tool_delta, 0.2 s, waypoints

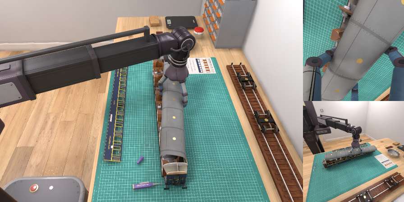R 91 658 675, -5 100 -2, 100 5 -7, 117, tips 0 -48 151, 63 41 146, -64 42 146. Camera 1521, 0 72 69, 100 0 0

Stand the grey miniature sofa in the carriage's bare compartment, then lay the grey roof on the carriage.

R498480502494502490485t500509500i500495501m501495502
